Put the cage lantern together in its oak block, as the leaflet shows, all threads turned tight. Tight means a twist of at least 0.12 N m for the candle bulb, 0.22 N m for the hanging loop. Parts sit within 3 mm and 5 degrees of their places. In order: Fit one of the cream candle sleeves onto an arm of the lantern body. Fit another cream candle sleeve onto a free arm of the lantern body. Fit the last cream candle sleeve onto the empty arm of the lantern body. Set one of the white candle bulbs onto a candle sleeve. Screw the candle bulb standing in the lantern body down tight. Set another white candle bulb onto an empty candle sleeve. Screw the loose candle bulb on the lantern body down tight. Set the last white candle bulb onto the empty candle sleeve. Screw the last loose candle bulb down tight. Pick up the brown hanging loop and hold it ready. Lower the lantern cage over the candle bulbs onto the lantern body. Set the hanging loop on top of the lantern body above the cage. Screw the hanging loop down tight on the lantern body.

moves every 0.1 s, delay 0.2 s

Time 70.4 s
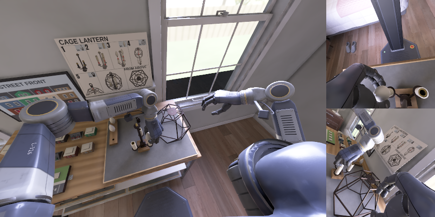C548 R553602338469594514414465538036t515521624i523572625m506572625r490540566l479539559e605606261 L478638323472593524456466583028t515474624i524432625m506431625r490460558l479460553e419566300

L496499497500553500500r500499499e510492504
L496499498500545500500t500475492i499512497m500512496l500499499e506494502
L496499498500535501500e503497501
L497499499500520501500t496476492m500510496r499499499e501497500
hold
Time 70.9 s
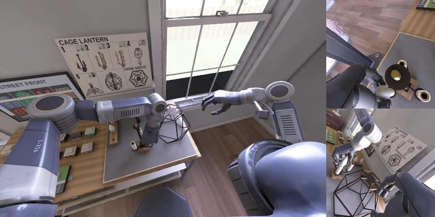C548 R553602338468594514414465538036t515521624i523572625m506572625r490540566l479539559e605606262 L478637323501593537539466585027t520474624i524431625m506432625r490458556l478458551e422563301

L498499499500501500500t494478493i499511497m500508497r500499499
Lr500499500
L498499498500502500500t493479493i499510497
L498500498500511500500
L498500498500519500500
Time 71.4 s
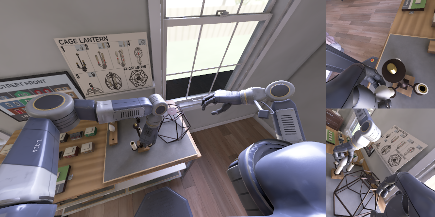C548 R553601338469594514414465538036t515521624i523572625m506572625r490540566l479539559e606605262 L478636323503593536543466584027t519474624i524431625m505432625r490457556l478458551e422562301

L498499498500515500500t493478493
Lt492476492i499510498m501509497
L500500498t491475491i499510497m501510496
hold
Lt493482494i499508498m501507497
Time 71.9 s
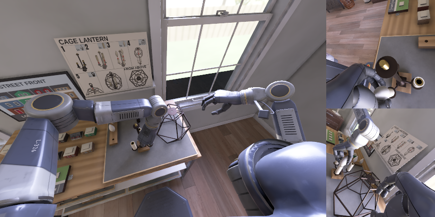C548 R553601338468594514414465538036t515521624i523572625m506572625r490540566l479539559e606605262 L478636323509593535556466576026t520474624i524433625m505432625r490457556l478458551e422562301

L500499498501499501500t497494499i500502500m500502500
L500499498501498501500t500501500i500499500m500499500
Lt500502500i500498500m500498500
L499498499500501500500t499503500i500497500m500496500
L499487499500502499500t499503500i500495500m500496500e498489499
L499473499501502499500t498504499m500496500r500501502l500501502
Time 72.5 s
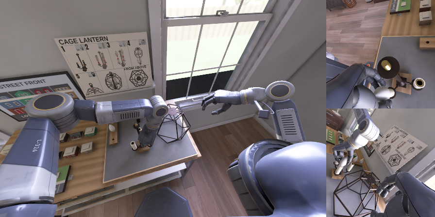C548 R553601338468594514414465538036t515521624i523572625m506572625r490540566l479539559e606605262 L478636323507593535555467577031t521477624i524431625m505430625r490457556l478458551e422562301

L499459499501500500500t497507499i500493500m501494500r500503504l500501503
L497449500500496501500t496506500r500502506l501502506e497474496
L489443504499484501500r500501504l500501504e495467493
L480444509498472501500l500500503e492463489
L472456513498462500500t499500500r500500502l500500502e487473488
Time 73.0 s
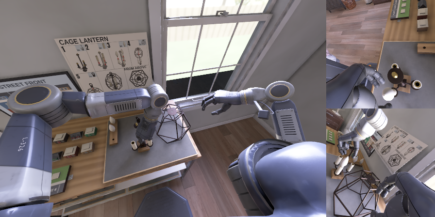C548 R553601338468594514414465538036t515521624i523572625m506572625r490540566l479539559e605606262 L476614324504593536548467581047t516485624i524422625m506422625r490459562l478460556e420549299

L466469516498457500500r500500502e483486489
L461481518498455500500r500500502e480496490
L459488519498455500500r500500502l501500501e480499490
L458493519498455499500r500500502e480503491
L457497519499455499500e479505490
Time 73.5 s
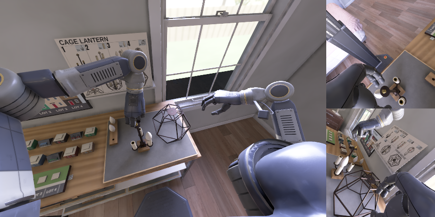C548 R553601338469594514414465538036t515521624i523572625m506572625r490540566l479539559e606606262 L457598333479595524475471592047t515485624i524422625m506422625r490460564l478460558e411541293

L457502519499455499500r500500501l500501501e480508491
L457505520499456498500e482508491
L457509520500456498500e481511490
L458514519500455498500e481514491
L461521517500455498500
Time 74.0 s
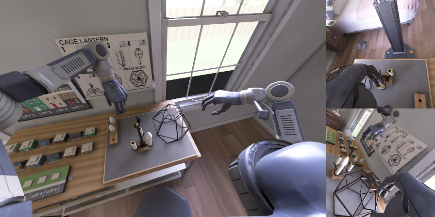C548 R553601338468594514414465538036t515521624i523572625m506572625r490540566l479539559e606606262 L436599343472596502417474550047t515485624i524422625m506422625r490460566l478461559e400545288

L464526515501456498500
L468532513501456498500
L473537510502455498500e477516480
L480542507502455499500e478513477
L485546505502457499500e481514478
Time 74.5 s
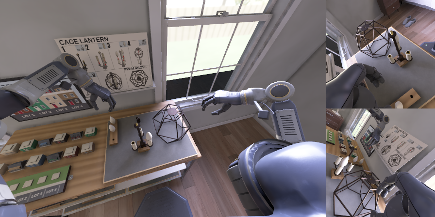C548 R554601338469594514414465538036t515521624i523572625m506572625r490540566l479539559e606606262 L415615352486597480410479461047t515485624i524422625m506422625r490460566l478461559e388554279

L490553503503462499500e485518482
L493556501503469499500e491519490
L497547500502481500500e497518497
L500533499501492500500
L502516499
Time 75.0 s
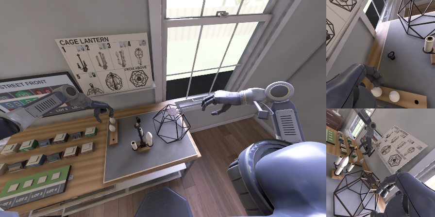C548 R554601338469594514414465538036t515521624i523572625m506572625r490540566l479539559e606606262 L410642354502598478451482415047t515485624i524422625m506422625r490460566l478461559e381563272

L501504499
hold
hold
L501509498t500497500i499501500m500501500
L501520499t500492499i499503500m500503499r500500499l501500499
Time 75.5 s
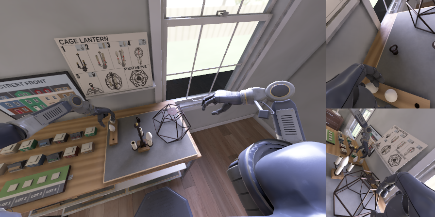C548 R554601338469594514414465538036t515521624i523572625m506572625r490540566l479539559e606606262 L410646354502598479452482414047t515485624i524422625m506422625r490460566l478461559e381565272

L501528499501501500500t500498500i499501500m500501500r500501500l501500500
L501530500t500494499i500503500m500503500r500500498l500499499e506519504
L500526499t500495501i500506501m501506501r500500501l500500501
L500519499t500490501i500511501m500511501
L500510498t500491500i500511500m500511500
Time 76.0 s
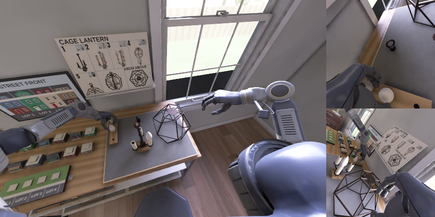C548 R554602338469594514414465538036t515521624i523572625m506572625r490540566l479539559e606606262 L411661354502598479451483414036t515478624i523426625m506426625r490460565l479461559e383575273

Lt500499499i500501499m500501499
Lt500492498i500501499m500501499r500500498l500500498
Lt501486496i499503498m500503498r500500497l501500497
Lt501486497i499505499m500505498
Lt501486497i499507499m500507498r500500497l501499497
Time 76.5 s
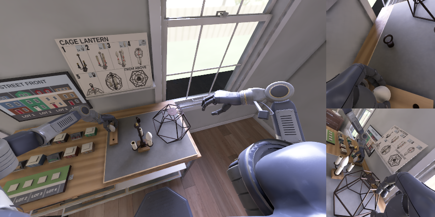C548 R554602338469594514414465538036t515521624i523572625m506572625r490540566l479539559e606606262 L411663354502598480451483414029t515475624i524431625m506431625r490460565l479461559e384577274

Lr500500497
Ll500500498e500507498
Lr500500497l500500498e500516495
Le501521493
Lr500499497l500499498e503521495
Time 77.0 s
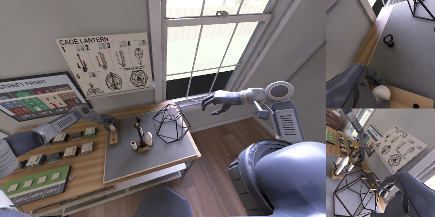C548 R554601338469594514414465538036t515521624i523572625m506572625r490540566l479539559e606606262 L411663354502598480451483414028t515474624i524431626m506431625r490460561l479461555e383580272

L500500499e504521495
Le504518496
Lr500499498l500499498
hold
hold
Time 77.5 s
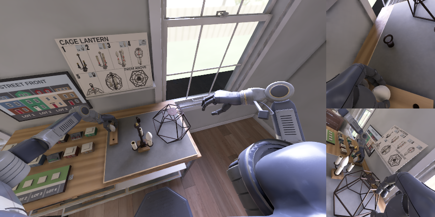C548 R554601338469594514414465538036t515521624i523572625m506572625r490540566l479539559e606606262 L411663354502598479451483414028t515474624i524431626m506431625r490459558l479459552e384589269

L500488499r499499499
L501477498500499500500
L509470493500495500500
L518469485500490500500
L524470479500481500500
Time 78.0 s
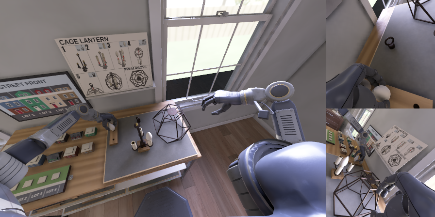C548 R554601338469594514414465538036t515521624i523572625m506572625r490540566l479539559e606606262 L411657353502598479453483414028t515474624i524431626m506431625r490458556l478459551e382585267

L527474477500473500500
L529476476499470499500
L529477476499469499500
L529478476500468499500
L531478475500466499500
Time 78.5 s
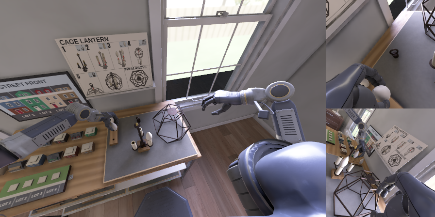C548 R554601338469594514414465538036t515521624i523572625m506572625r490540566l479539559e606606262 L425642343510598482493483402028t515474624i524431626m506431625r490458556l478459551e375572261

L534477473500464499500
L536476471500462499500
L538478469500463499500e522498537
L540481468500465499500e531499544
L533491473499476500500e530504537
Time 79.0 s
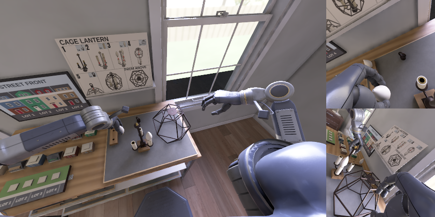C548 R554601338469594514414465538036t515521624i523572625m506572625r490540566l479539559e606606262 L445629327521598495559483421028t515474624i524431626m506431625r490458556l478459551e381569272

L523503481499488500500e520506523
L512511490e512509511
L503513495e505509503
L499508498e501504500
L499503499
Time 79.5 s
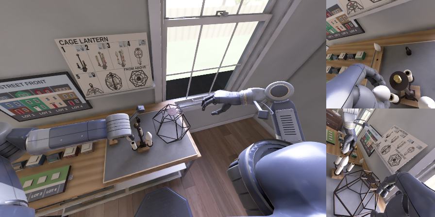C548 R553601338469594514414465538036t515521624i523572625m506572625r490540566l479539559e606606262 L456630319521598500576483437028t515474624i524431626m506431625r490458556l478459551e390572283

hold
hold
L500502498
L501504497
L500504497
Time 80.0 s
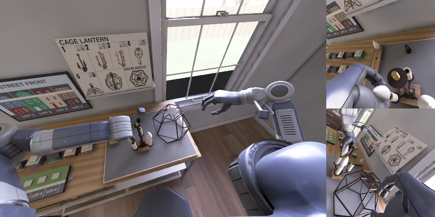C548 R553601338469594514414465538036t515521624i523572625m506572625r490540566l479539559e606606262 L456631319522598500576483437028t515474624i524431626m506431625r490458556l478459551e390572283

L499503499
L499503499
L500504499
L500505499
L499505499
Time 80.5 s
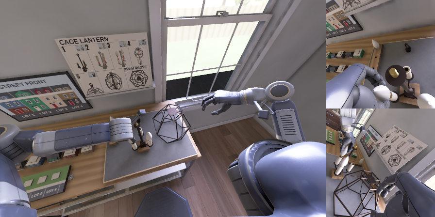C548 R553601338469594514414465538036t515521624i523572625m506572625r490540566l479539559e606606262 L456633318522598500576483437028t515474624i524431626m506431625r490458556l478459551e391574283

hold
hold
hold
L500501499500513500500t501483496i499508498m500508498r500499500
L500501500499529500500t502477493i499511497m500510497e482487484
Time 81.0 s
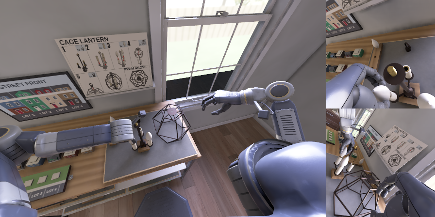C548 R553601338469594514414465538036t515521624i523572625m506572625r490540566l479539559e606606262 L456635318522598500576483437028t515474624i524432626m506431625r490458556l478459551e391574283

L499501500499542500500m500511496
L500501500500550501500t502475492i498512497m500512496e475483471
L500500500500546501500
L500500500500536500500t501481495i499509498m499509498e487485482
L500500500500521500500t500494499i500503499m500503499
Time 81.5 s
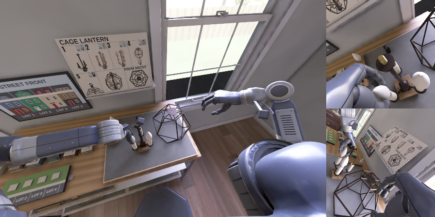C548 R553601338468594514414465538036t515521624i523572625m506572625r490540566l479539559e606606262 L456635319515598486522483404027t516474624i524432625m507432625r490457556l478459551e380567272

L499500499501508500500t500501500i501499500m500499500
Lt500502500i500498500m500498500
Lt500503500i500497500m500496500
Lt500504500i500496500m500495500
L500500499t499504500i500496500r500501502l500500503
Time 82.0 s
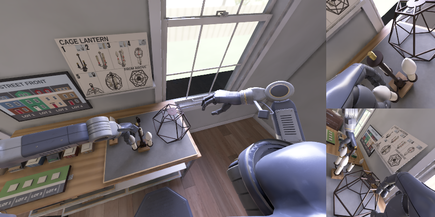C548 R553601338469594514414465538036t515521624i523572625m506572625r490540566l479539559e606606262 L456635319511598483497483402031t516476625i524430625m506430625r490457556l478459551e379564269

Lm500498500r500502506l500501503
L500499499499496500500r500501504l501502506
L499499498498484500500l500501504
L498500498497470499500r500500502l500500503
L498500498496458498500l500500502e515511520
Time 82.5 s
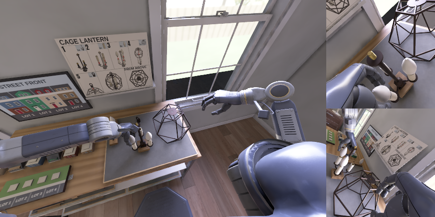C548 R553601338469594514414465538036t515521624i523572625m506572625r490540566l479539559e606606262 L456635319512598482502482402040t516480625i524426625m506426625r490459561l478460556e380565270

L498500498496450497500r500500502
L498500498497446497500r500500502e521516524
L498500497497446496500i499500500r500500502l501500501
L499500496497446495500r500500502e519520516
L499500496498448495500t499494500i500505500m500505500r500501502e516519512
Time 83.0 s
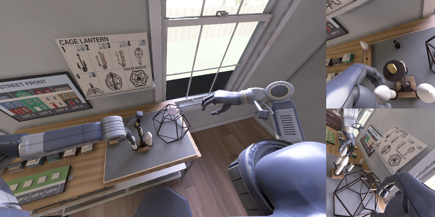C548 R553601338469594514414465538036t515521624i523572625m506572625r490540566l479539559e606606262 L456635318530595496580473446040t516481625i524426625m506426625r490459564l478460558e389574280

L499500496500457496500i500505500e514517508
L499500496500469497500i500505500m500505500e509514504
L499500498500484499500t501500500i500505500m500505500
L499500500500500500500t502493498i500503499m500502499
L499500501500517500500t502483496i499507498m500505498r500500497l500500498
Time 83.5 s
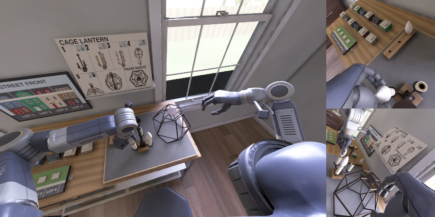C548 R553601338468594514414465538036t515521624i523572625m506572625r490540566l479539559e606606262 L455635318532593516594466508031t514477625i524431626m506431625r490460566l479460559e395582284

L499500501500532499500t503474492i498510497m499509496e486489490
L499499502500546499500i498511497r500500497l501500497
L499500503500554500500t502476493i499512497m500510497r500500497e478481482
L500500503500557500500l501499498
L501500502500558500500r500500497l500500498e481486480
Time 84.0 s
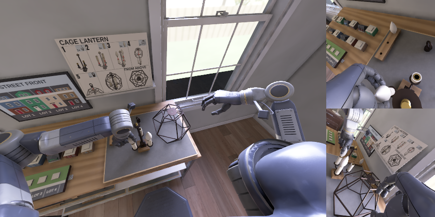C548 R553601338468594514414465538036t515521624i523572625m506572625r490540566l479539559e606606262 L456635318536593497584466459027t514474624i523431625m505433624r490460563l479460556e387576279

L502500502500557499500i498512497r500500497l500500498
L503500502500553499500e491494488
L503500501500546500500t503477493r500499497l500499498
L503500499500535500500t502484496i499508498m500507498r500499499l500500499
L502499499500520500500t501495499i500502499m500502499r500500501l500500501
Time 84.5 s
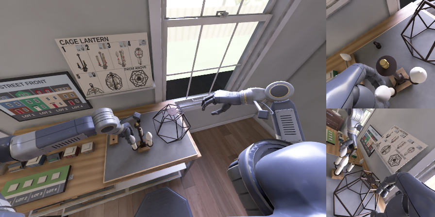C548 R554601338469594514414465538036t515521624i523572625m506572625r490540566l479539559e606606262 L456635319514593466501466406027t514475624i524432625m506433625r490460558l479460553e381571271

Lt500501500i500499500m500499500
L500500498t500502500i500498500m500498500
L500500498500500499500t500503500i500497500m500497500
Lt500504500i500496500m500495500
L499500499500500500500m500495500r500500502l501501502
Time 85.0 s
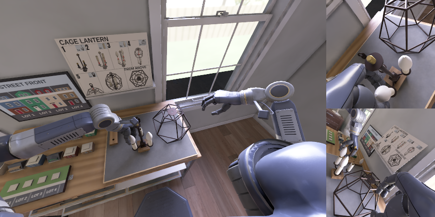C548 R554601338469594514414465538036t515521624i523572625m506572625r490540566l479539559e606606262 L456635319507593464485466407032t514477624i524430625m506431625r490460559l478460554e381571271

L499500499t501502500r500500504l501502503e500496501
L499500499500496500500r500500504
L499499498500485500500r500499503l500500502
L498499497500473500500r500500502
L497499497501462500500r500500502l500500501e503501504
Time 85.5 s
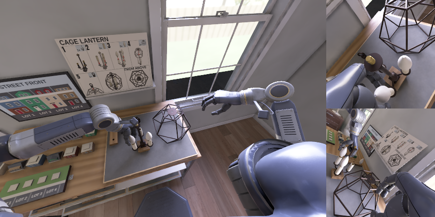C548 R553602338469594514414465538036t515521624i523572625m506572625r490540566l479539559e606606262 L456635319510593464489465407039t515480624i524426625m506425625r490460563l479462557e381571271

L497500497501456500500l500500502
L498500497500453500500e510506513
L498500497500453500500
L498499497500453500500e516510517
L499499496500453500500
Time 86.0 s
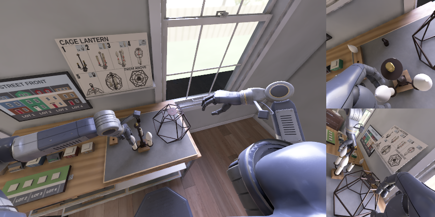C548 R553601338469594514414465538036t515521624i523572625m506572625r490540566l479539559e606606262 L456635318533593484563466430040t515480624i524426625m506425625r491460566l479461559e384573275

L500500495500453500500e520513518
L500500496500456500500t500495500i499505500m500506500e518514515
L500500497500463500500m500509500e516512512
L500500497500474500500t500495500m500504500
L499500498500487500500t501501500i500504500m500504500
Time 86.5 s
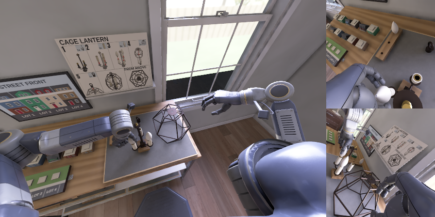C548 R553601338469594514414465538036t515521624i523572625m506572625r490540566l479539559e606606262 L456635318534593513594466498033t514478624i523430625m506430625r491460566l479461560e393580283

L499500499500502500500t502494499i500502500
L499500500500519500500t502484496i500506498m500507498r500499498l500499498
L499500502500534500500t502479495i499507498m500507497r500500497l501500497e486486491
L499499503500547500500t501483496l501499497
L499500503500555500500t501483496i499508499m499507498r499500497l501499497e478483481
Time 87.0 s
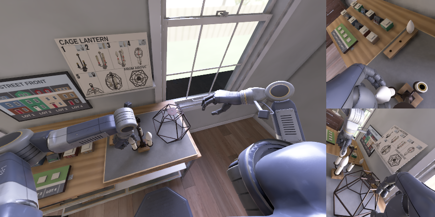C548 R553601338468594514414465538036t515521624i523572625m506572625r490540566l479539559e606606262 L456635318535593507593466484029t515476624i524432625m506433625r491459564l479461558e392579282

L500500502500557499500i499509498m499508498r499500497e478482479
L501500502500557499500t501481495m500508497l500500498
L502500502500557500500t501480495i499510498m500509497r500499497l500500498
L503500501500553500500t501477493i499511497m500510496l500500498e491493489
L503500500500545500500t501476493r500499497l500499498
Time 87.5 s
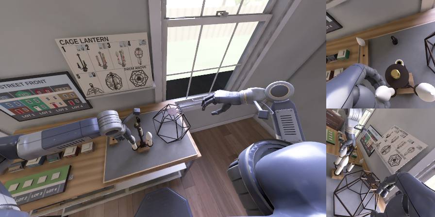C548 R554601338469594514414465538036t515521624i523572625m506572625r490540566l479539559e606606262 L456635319524593472532466412028t515476624i524432625m506433625r490460560l479460554e382572273

L502500499500534500500t501484496i499507498m500507498r500500499l500500499
L501499499500519500500t501496500i500501500m500502500r500500501l500500501
L501499498t500501500i500499500m500499500
L500500498t500502500i500498500m500498500r500500501
L500500498t500503500i500496500m500496500
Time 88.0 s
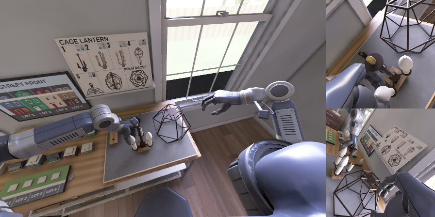C548 R554601338469594514414465538036t515521624i523572625m506572625r490540566l479539559e606606262 L456635319507593464484466407030t515477625i524431625m506432625r490459559l478460553e381570271

Lt500504500i500496500m500496500
hold
Lt500501500i500498500m500497500r500500502l500500502
L499500499500494500500r500501505l500500503
L498499499500483500500e499498500
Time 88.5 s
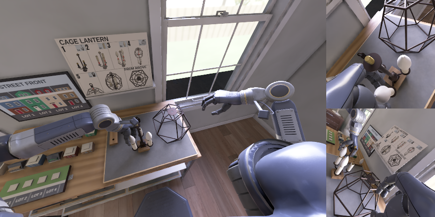C548 R553601338469594514414465538036t515521624i523572625m506572625r490540566l479539559e606606262 L456635319507593464484466407039t515481625i524427625m506428625r490459559l478460554e381570271

L498499498501470500500r500500504
L498500497501460500500r500500502l500500502e503500505
L498500497500455500500r500500502
L497499497500453500500
L498500497500453500500l501501502e513510515
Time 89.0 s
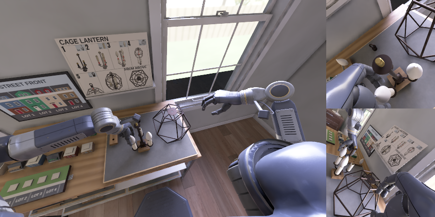C548 R553601338469594514414465538036t515521624i523572625m506572625r490540566l479539559e606606262 L456636319526593474538466414040t515481625i524426625m506426625r490460565l478460558e382571273

L499500496500453500500
L499500496501453500500l501501501e517511517
L499500496501453500500e518513516
L500499496500457500500t500494500i500505500m500505500e519513515
L500500496500465500500e515512511
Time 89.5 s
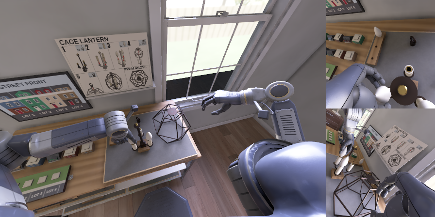C548 R553601338469594514414465538036t515521624i523572625m506572625r490540566l479539559e606606262 L456635318536593505591466475040t515481625i524426625m506426625r490460566l479461560e390578281

L500500498500477500500i500505500m500505500e509509506
L499500499500490500500t501500500i500505500m500505500
L499500500500506500500t501492498i499503499m500503499r500500499l500500499
L498500500500522500500t502483496i499506499m500506498r500500497l500500497
L499499502500537499500t503476493i499508497m500508496e486485490
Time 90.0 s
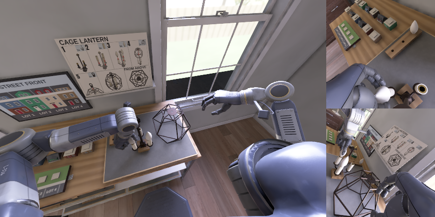C548 R553601338469594514414465538036t515521624i523572625m506572625r490540566l479539559e606606262 L456636318532593515594466505030t514478625i524432625m506432625r490460566l479461559e394581284

L499500503500549500500i499509498r500500497
L499500503500555500500t502477493i499511497m500510496r500500497l501499498e478482481
L500500502500557500500l501499498
L501500502500557500500t501476493i498512497m500511497r500500497l501499498e483489481
L502500501500556499500r500500497l500500498
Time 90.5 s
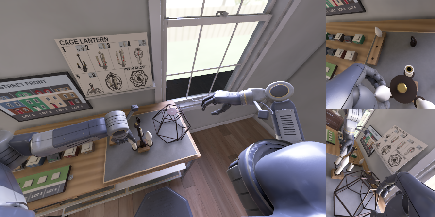C548 R553601338468594514414465538036t515521624i523572625m506572625r490540566l479539559e606606262 L456636319534593487570466437028t515475624i524432625m506432625r490460562l479460556e385573276

L503500501500552500500l500500498e493492491
L503500500500544500500m499511496r500499497l500500498
L502500500500531500500t501486497i499506499m500506498r500500499l500500499
L501500499500515499500t500499500i500501500m500501500r500500501l500500501
Lt500501500i500498500m501498500
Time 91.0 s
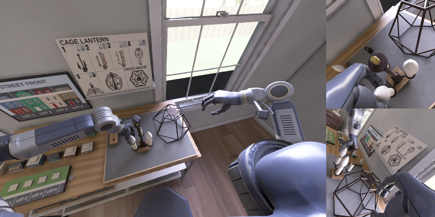C548 R553602338469594514414465538036t515521624i523572625m506572625r490540566l479539559e606606262 L456636319509593465488466407028t514475624i524433625m506432625r490460558l479460553e381570272

L499499499500501500500t500502500i500497500m500497500
Lt500503500i500496500m500496500
Lt500504500i500495500m500495500r500500502l500500501
L500500499l501501503
Lt501501500l501502503
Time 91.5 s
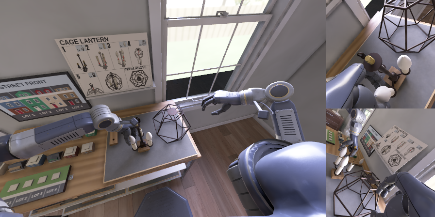C548 R553602338469594514414465538036t515521624i523572625m506572625r490540566l479539559e606606262 L456636319507593464484466407037t514480625i524428625m506428625r491460560l478460554e381570271

L499499498500492500500r500500502l501502503
L498499498500481500500r500500502l500500502e500496501
L497499497500469500500l500499502
L497499497500460500500r500500502l500500501
L498500497501455500500r500500502l500500501
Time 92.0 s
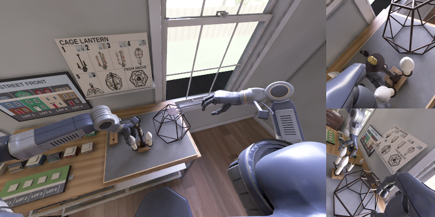C548 R554601338469594514414465538036t515521624i523572625m506572625r490540566l479539559e606606262 L456635319517593467509465407040t515481625i524426625m507426625r491460563l479461558e381569271

L498500497501453500500l500500501e512506514
L498499496500453500500r499500502
L498500496500453500500e515508517
L499500496500453500500e518511518
L500500496500453500500t500498500i500501500e519515517
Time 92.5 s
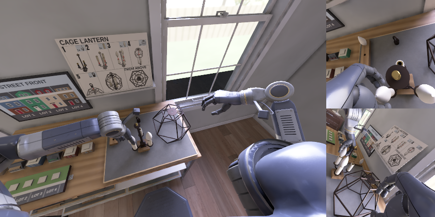C548 R553601338469594514414465538036t515521624i523572625m506572625r490540566l479539559e606606262 L456636318536593492577466446040t515481625i524426625m507426625r490460566l479461560e386574278

L500500496500458500500t500494500i500505500m500505500e518515514
L500500497500465500500e515511511
L500499497500478500500t500498500i500505500
Lt500501500i500505500m500505500
L498500500500508500500t501498499i500501500m499500500
